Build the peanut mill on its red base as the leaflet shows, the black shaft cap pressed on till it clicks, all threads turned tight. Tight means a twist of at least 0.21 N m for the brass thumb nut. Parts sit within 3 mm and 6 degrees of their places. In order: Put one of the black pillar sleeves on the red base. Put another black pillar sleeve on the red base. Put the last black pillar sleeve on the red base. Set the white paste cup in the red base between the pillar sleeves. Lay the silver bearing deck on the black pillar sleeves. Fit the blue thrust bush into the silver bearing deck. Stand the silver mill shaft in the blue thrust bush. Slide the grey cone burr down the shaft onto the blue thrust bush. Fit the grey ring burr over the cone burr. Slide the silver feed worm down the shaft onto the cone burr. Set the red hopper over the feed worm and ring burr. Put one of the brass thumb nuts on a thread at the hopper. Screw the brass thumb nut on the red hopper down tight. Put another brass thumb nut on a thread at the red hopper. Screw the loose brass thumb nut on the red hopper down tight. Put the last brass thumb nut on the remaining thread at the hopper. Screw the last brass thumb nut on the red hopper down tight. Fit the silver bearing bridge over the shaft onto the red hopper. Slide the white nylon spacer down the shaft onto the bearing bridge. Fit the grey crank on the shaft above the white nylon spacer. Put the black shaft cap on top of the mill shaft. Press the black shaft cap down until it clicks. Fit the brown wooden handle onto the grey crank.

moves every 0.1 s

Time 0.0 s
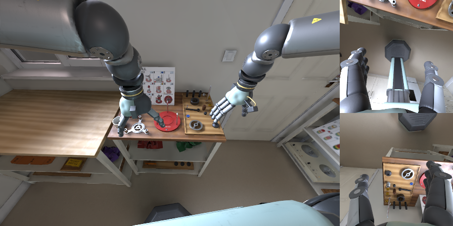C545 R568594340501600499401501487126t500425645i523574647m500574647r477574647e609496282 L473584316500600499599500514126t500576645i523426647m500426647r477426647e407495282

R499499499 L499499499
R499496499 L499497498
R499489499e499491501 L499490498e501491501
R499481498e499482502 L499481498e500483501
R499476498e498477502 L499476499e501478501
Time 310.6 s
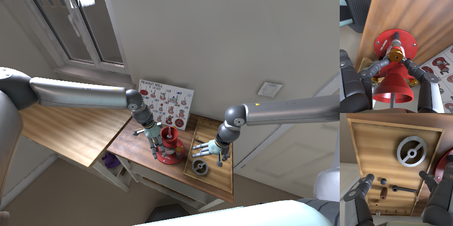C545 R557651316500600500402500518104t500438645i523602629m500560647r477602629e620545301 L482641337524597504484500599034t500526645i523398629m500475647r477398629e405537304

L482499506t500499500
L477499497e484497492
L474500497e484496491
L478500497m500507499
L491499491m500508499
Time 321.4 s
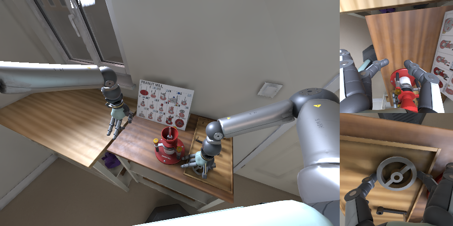C545 R543668310500600500401500515089t500446645i523602629m500553646r477602629e605556314 L435629354500600500551500586034t500527645i523399631m500475647r477399630e397526297

Rt500507501i500494505m500478500r500495504
Rt500514501i500494505m500472498r500494505
R500499499t500516501i500494505m500476498r500494505
Rt500521499i500494505m500474496r500494505
Ri500493505r500493505
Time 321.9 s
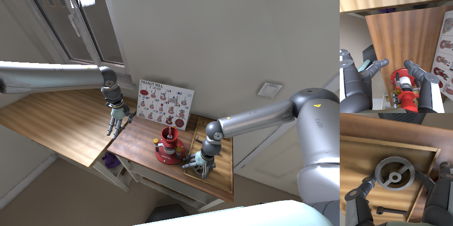C545 R543668310500600500401500515084t500445645i523594636m500548647r477595636e605556314 L435629354500600500551500586034t500527645i523399631m500475647r477399630e397526297

Ri500493504r500493505
R500498499t500518499i500493504m500472496r500493504
R500491501500502500500i500493504r500493504
R501481504500505500500i500493504r500493504
R504468509500510500500t500518500i500493504r500493504
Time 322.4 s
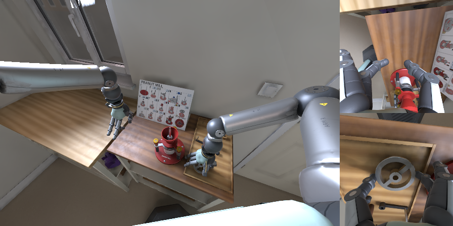C545 R544663312500600500402500520084t500446645i523584642m500548647r477585642e606554313 L435629354500600500551500586034t500527645i523399631m500475647r477399630e397526297

R506456515500514500500i500494503r500493503
R505450517500517500500e509469490
R501449518500518500500e505469492
R494450519499518500500e499472496
R488451519499517500500e492474500
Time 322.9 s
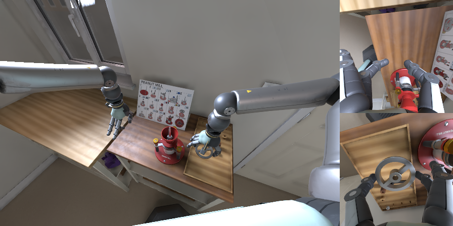C545 R544636322500600500414500551085t500446645i523579645m500548647r477578644e611538309 L435629354500600500551500586034t500527645i523399631m500475647r477399630e397526297

R480453519500517500500e481469505
R472457518500516500500e473464508
R466461516500514500500e465468511
R461465514500513500500e461467510
R459468514500512500500e459471509
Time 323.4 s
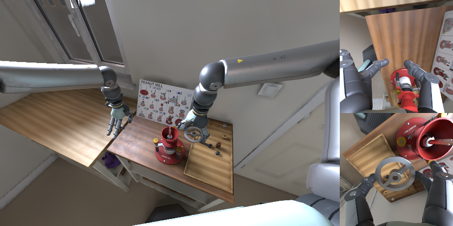C545 R527614332500600501432499573085t500445645i523579645m500548647r477578644e597520312 L435629354500600500551500586034t500527645i523399631m500475647r477399630e397526296

R458469514500512500500e459479509
R457470513500512500500e459485509
R458474513500512500500e458482505
R464488511500510500500e461485503
R471501509501508500500e468495505
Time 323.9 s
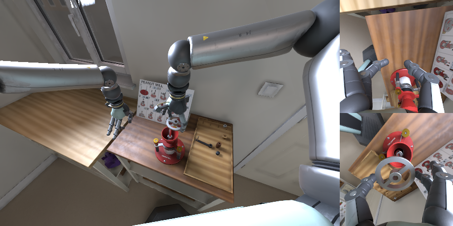C545 R505603339501600500449500586085t500445645i523579645m500548647r477578644e575509315 L435629354500600500551500586034t500527645i523399631m500475647r477399630e398526296

R484509505501504501500e482505507
R496510501e495507505
R502506499
hold
hold
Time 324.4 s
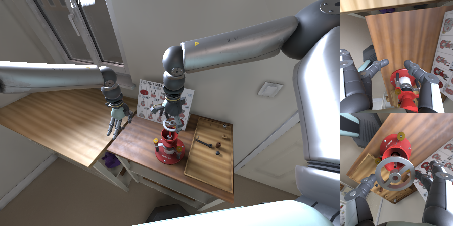C545 R502606340500600501451499587085t500445645i523579645m500548647r477578644e570511316 L435629354500600500551500586034t500527645i523399631m500475647r477399630e397526296

hold
hold
hold
hold
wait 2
R497501497
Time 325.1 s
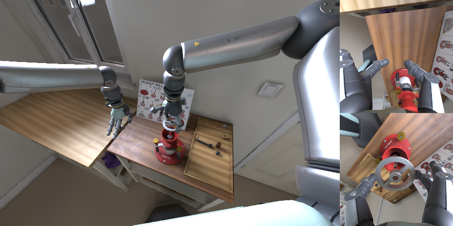C545 R502606340500600501451499587085t500445645i523579645m500548647r477578644e570511317 L435629354500600500551500586034t500527645i523399631m500475647r477399630e397526296

R493503495500499500500
R494505495
R497506497
R499507498
R501507498 L501499499
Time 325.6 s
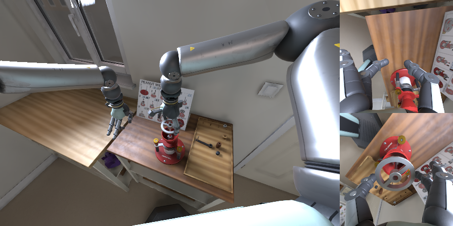C545 R500610339500600501450499587085t500445645i523579645m500548647r477578644e568513318 L435629354500600500551500586034t500527645i523399631m500475647r477399630e398526296

R501506499
R501505499501500500500
hold
hold
hold
hold
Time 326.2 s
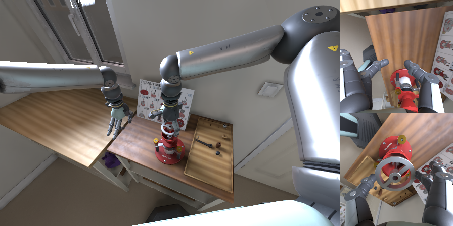C545 R500612339500600502450498587085t500445645i523579645m500548647r477578644e568514319 L435629354500600500551500586034t500527645i523399631m500475647r477399630e398526296

hold
R502499499
hold
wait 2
R500505498
R500512498
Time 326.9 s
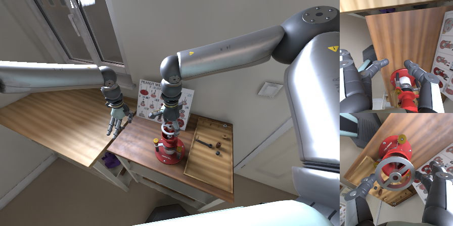C545 R500613339500600502450498587085t500445645i523579645m500548647r477578644e568515319 L435629354500600500551500586034t500527645i523399631m500475647r477399630e398526296

R501519499
R501522500e495512506
R501518499e495510505
R501511498e496506503
R501507499
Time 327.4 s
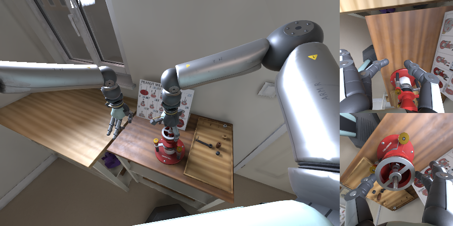C545 R500623339500600502450499586085t500446645i523579645m500548647r477578644e566520321 L435629354500600500551500586034t500527645i523399631m500475647r477399630e398526296

R501505499
R501504499
hold
hold
hold
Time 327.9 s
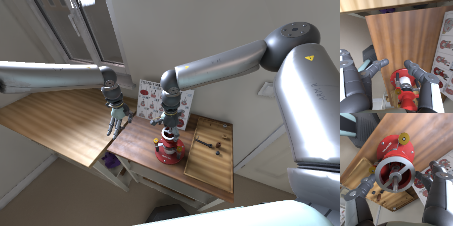C545 R500624339500600501450499586084t500446645i523579645m500548646r477578644e566520322 L435629354500600500551500586034t500527645i523399631m500475647r477399630e398526297

R502501499
R502500499
R502500500
R502500501
R501500501
R499499499
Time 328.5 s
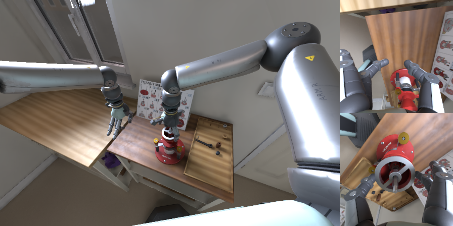C545 R500624339500600501450499586085t500445645i523579645m500548646r477578644e566520322 L435629354500600500551500586034t500527645i523399631m500475647r477399630e398526297

R499499498
R499499497
hold
R500499496
R501499495
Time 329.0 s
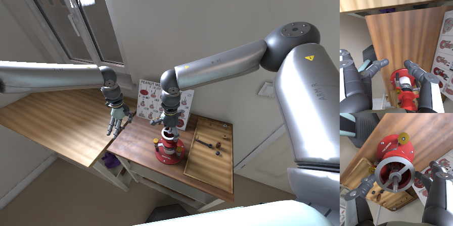C545 R500624339500600502450498587085t500446645i523579645m500548646r477578644e566520321 L435629354500600500551500586034t500527645i523399631m500475647r477399630e397526296

R502500496
R503500497
R503500498
R503500499
R503500500
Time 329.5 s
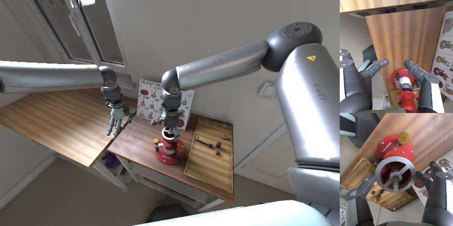C545 R501624339500600502450498586085t500446645i523579645m500549646r477578644e567520322 L435629354500600500551500586034t500527645i523399631m500475647r477399630e398526296

R502500501
R501500501
R501500499
R501500498
R501502498
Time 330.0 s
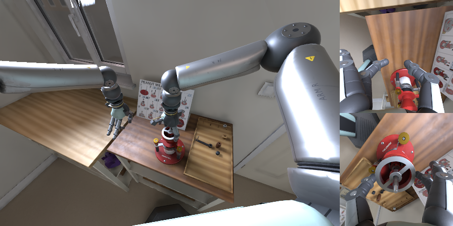C545 R500624339500600502450499586085t500446645i523579645m500548646r477578644e566520322 L435629354500600500551500586034t500527645i523399631m500475647r477399630e398526297

R501504498
R501504498
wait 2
R501502498
R501501499
R501501500
R501501501
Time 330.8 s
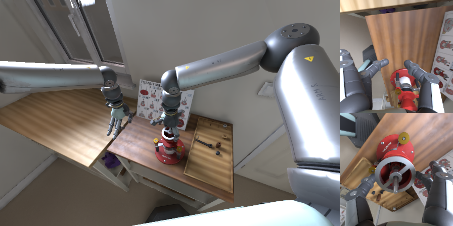C545 R500624339500600502450499586084t500446645i523579645m500548646r477578644e566521322 L435629354500600500551500586034t500527645i523399631m500475647r477399630e398526297

hold
R499501500
R499501499
R499501498
R499501497
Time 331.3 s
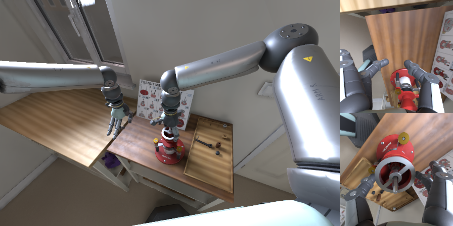C545 R500624339500600502450499586085t500446645i523579645m500548646r477578644e566521322 L435629354500600500551500586034t500527645i523399631m500475647r477399630e398526297

R500501496
R501501496
R502501496
R503501497
R503501498
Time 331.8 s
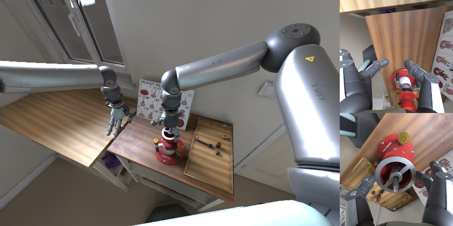C545 R500624339500600502450498586085t500446645i523579645m500549646r477578644e567521322 L435629354500600500551500586034t500527645i523399631m500475647r477399630e398526296

R503501499
R503501500
R502501500
R501501501
R501501499
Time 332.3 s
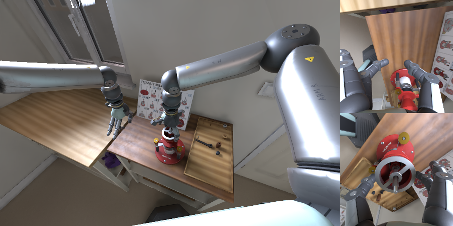C545 R500624339500600501450499586085t500446645i523579645m500548646r477578644e567521322 L435629354500600500551500586034t500527645i523399631m500475647r477399630e398526297

R501501498
R501502498
R501503498
R501503498
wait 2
R501500498500500501500
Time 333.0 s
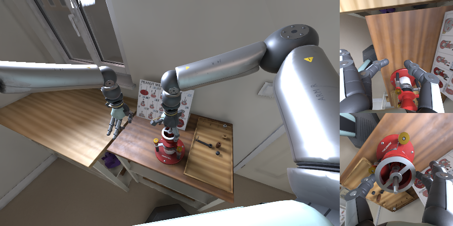C545 R500624339500600502450498586085t500446645i523579645m500549646r477578644e566521322 L435629354500600500551500586034t500527645i523399631m500475647r477399630e398526297

R501498498499500502500
R502497498499500505500
R502496498499500507500
R502496498500500505500
hold
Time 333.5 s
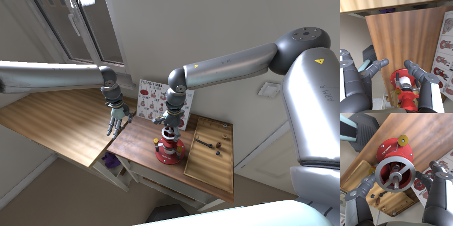C545 R500623338492600500450496586085t500446645i523579645m500548646r477578644e573522321 L435629354500600500551500586034t500527645i523399631m500475647r477399630e397526296

hold
hold
hold
hold
hold
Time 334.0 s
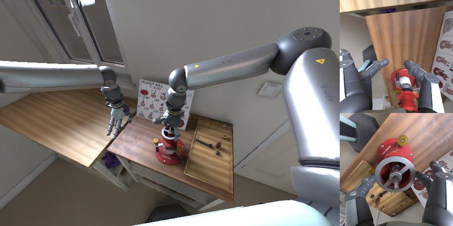C545 R500623339492600500450496586085t500446645i523579645m500548646r477578644e573522321 L435629354500600500551500586034t500527645i523399631m500475647r477399630e398526296

hold
hold
hold
hold
hold
hold
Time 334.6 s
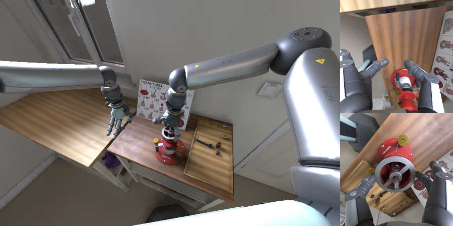C545 R500623339492600500450496586085t500446645i523579645m500548646r477578644e573522321 L435629354500600500551500586034t500527645i523399631m500475647r477399630e398526296

hold
hold
hold
hold
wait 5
R500499499
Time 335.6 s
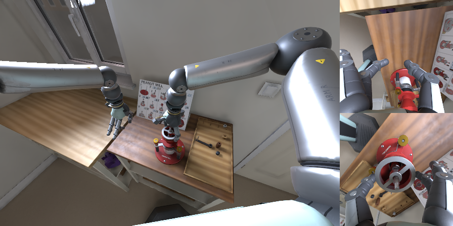C545 R500623339492600500450496586085t500446645i523579645m500548646r477578644e573522321 L435629354500600500551500586034t500527645i523399631m500475647r477399630e398526296

R499500499e496498500
R499502499
R500503499
R500503499
R501503499
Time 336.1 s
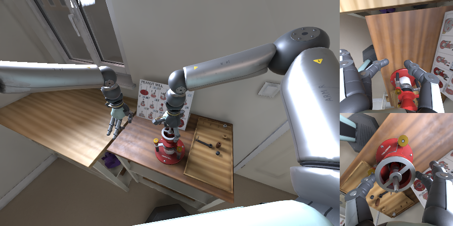C545 R500625339492600500450496586084t500446645i523579645m500548646r477578644e572522322 L435629354500600500551500586034t500527645i523399631m500475647r477399630e398526296

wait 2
Rt500514500i500499500m500479499r500499501
Rt500505500m500493500r500499500
Rt500499500i500501500m500501500r500500499
Ri500501500r500501500
Rt500499500r500501500
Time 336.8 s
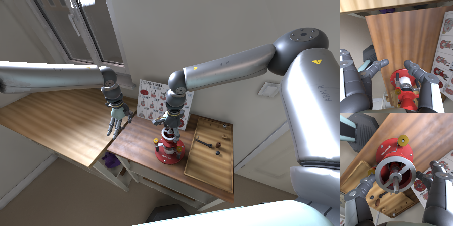C545 R500625339492600500450496586089t500444645i523579645m500551646r477579644e572523322 L435629354500600500551500586034t500527645i523399631m500475647r477399630e398526297

Rm500501500
R500500498t500497501i500501499m500503500r500501499
Rt500492501i500509495m500507501r500509496
Rt500491500i500514492m500510500r500516491
Ri500514492m500507500r500516490
Ri500513491r500513491
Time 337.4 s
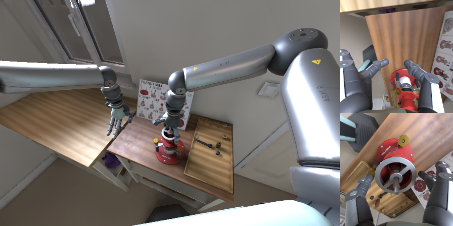C545 R500626339492600500450496586105t500436645i523591638m500559646r477591638e572523322 L435629354500600500551500586034t500527645i523399631m500475647r477399630e398526296

Rt500499499i500511492r500510492
Rt500501499
Rt500502500i500505496r500504496
Rt500503500
R501498499i500501499r500502499
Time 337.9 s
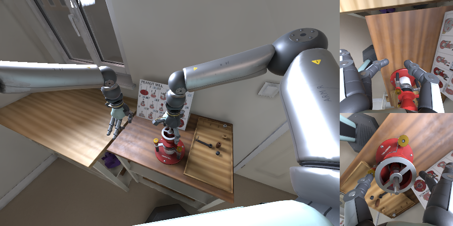C545 R500626339492600500450496586106t500436645i523602630m500560646r477601630e572523322 L435629354500600500551500586034t500527645i523399631m500475647r477399630e398526296

R502492500r500501500
R505485501500499500500m500497500
R518483506500497499500t500502500m500498500
R531486512501495498500t500504501i500501499m500492501r500499501
R539497516501495498500t500501500i500502498m500498500r500500499e523496492
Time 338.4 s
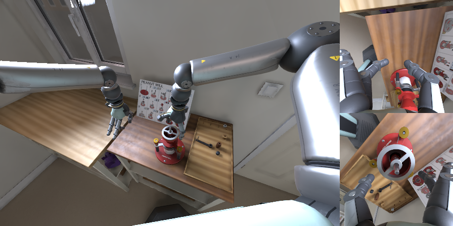C545 R508619342494600500446496584101t500439645i523600631m500557646r477602629e578519319 L435629354500600500551500586034t500527645i523399631m500475647r477399630e398526296

R543507517501494498500t500503500m500495500e522502494
R544512518501494498500t500503500m500496500e522505495
R543513518501494498500t500505500m500495500r500502498e520506495
R542512517502494497500t500508500m500495500e519508495
R542512517502494497500t500510500m500495500e522515496
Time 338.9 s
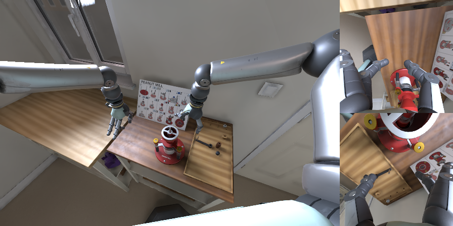C545 R530625352497600501437497578089t500444645i523600632m500551647r477599632e591521315 L435629354500600500551500586034t500527645i523399631m500475647r477399630e397526296

R543513517502494498500t500510500m500495500e522517496
R543513518502494498500t500499500m500495500e520521497
R543513517502494497500t500504500i500500499m500487499r500501499e518519496
R542513517502494497500t500497500i500503497m500498500r500503497e513512496
R541512517502493497500t500502499i500503497m500497500e513513496
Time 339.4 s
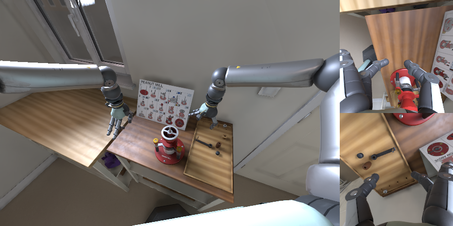C545 R554633362501600504428498569072t500450645i523598633m500540646r477598633e603530312 L435629354500600500551500586034t500527645i523399631m500475647r477399630e397526296

R541512516502494498500t500505500m500497501r500504496e515517495
R543513517502494498500t500509499m500495500
R543513517502494497500t500511500m500495500
R542512518502494497500t500511500m500495500e507515498
R542512517502494498500t500511500m500495500e509519497
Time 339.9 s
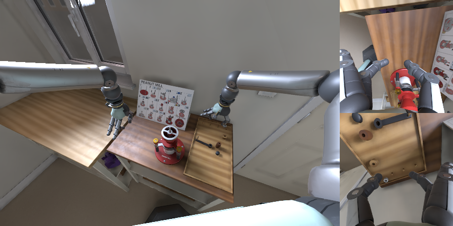C545 R577640372504600506420499560059t500459645i523599633m500536646r477598633e610538309 L435629354500600500551500586034t500527645i523399631m500475647r477399630e397526296

R542512517502494498500t500510500m500495500
R543513517503494497500t500505500m500495500
R540515516503494497500t500505500m500495500
R537518514502494498500t500505500m500495500e498519504
R527522511502496499500t500505500m500495500
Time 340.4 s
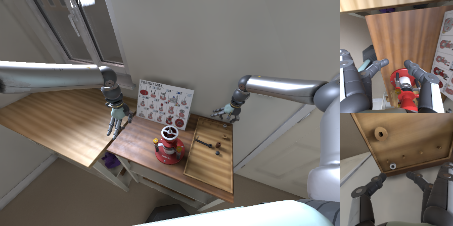C545 R600649382506599510414500550043t500468645i523599633m500529647r477598633e612546308 L435629354500600500551500586034t500527645i523399631m500475647r477399630e397526296

R517524506501498499500t500502499m500497499
R507519502501498499500t500507498i500502498m500489497r500503498
R501511500t500501500i500504496m500499500r500505496
R499504499t500506499i500503498m500492498r500503497
Rt500499501i500503498m500504502r500503497
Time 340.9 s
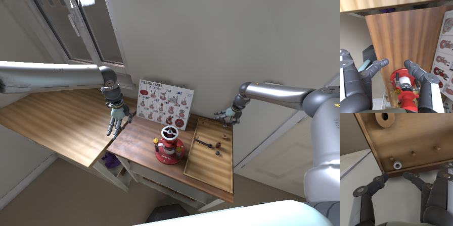C545 R605658384506599511412500548031t500473644i523598633m500523645r477601631e611552310 L435629354500600500551500586034t500527645i523399631m500475647r477399630e397526296

Ri500504496m500503501
Rt500498501r500503498
Ri500503497
Ri500502498r500503497
R498498498
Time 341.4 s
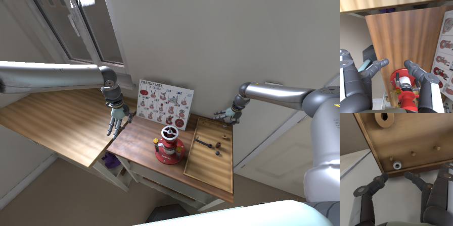C545 R605658384506599511412500548034t500473645i523599632m500525646r477602630e611552310 L435629354500600500551500586034t500527645i523399631m500475647r477399630e397526296

R497498498r500501499
hold
Ri500503498
hold
Ri500504496
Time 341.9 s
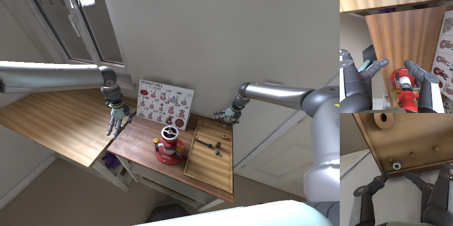C545 R604658384506599511412500548035t500473645i523599632m500525646r477603629e611552310 L435629354500600500551500586034t500527645i523399631m500475647r477399630e397526296

Ri500503497
hold
hold
hold
hold
R498504498
